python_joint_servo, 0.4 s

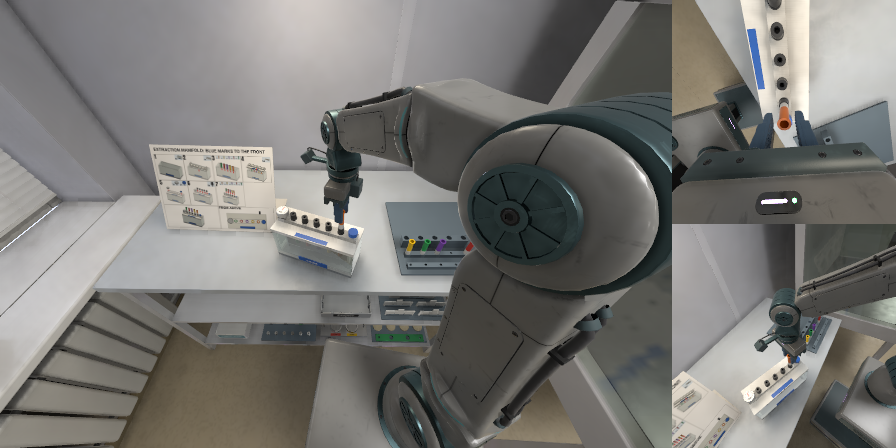R joints -31 7 1 107 0 67 133, 414 222 227, 0 0 -100, 98 -19 0, 31. Torso joints 481. Base. Camera 1 164 641, 67 12 -74, 17 -98 0
arm.servo_j([-0.544, 0.115, 0.019, 1.861, -0.003, 1.165, 2.329])
arm.gripper.move(0.031)
torso.move(0.481)
base.move(0.000, 0.000, 0.000)

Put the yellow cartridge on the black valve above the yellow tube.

arm.servo_j([-0.517, 0.080, 0.003, 1.802, -0.001, 1.260, 2.277])
